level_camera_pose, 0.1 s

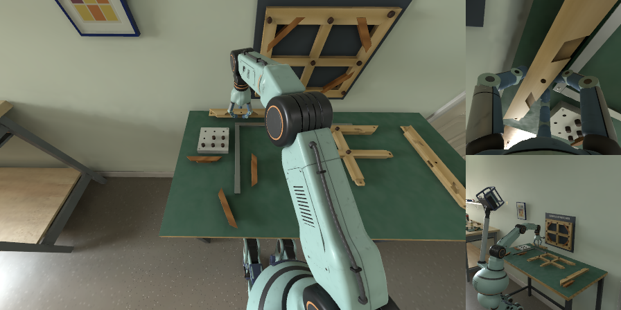R 35 518 589, 1 100 7, -5 7 -100, 40, tips 0 -36 146, 18 15 144, -19 15 144. Base. Camera 560, 0 83 55, 100 0 0
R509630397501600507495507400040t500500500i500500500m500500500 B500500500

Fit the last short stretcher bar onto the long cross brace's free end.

R512623396501600507491507401025t500512496i496493497m505493497
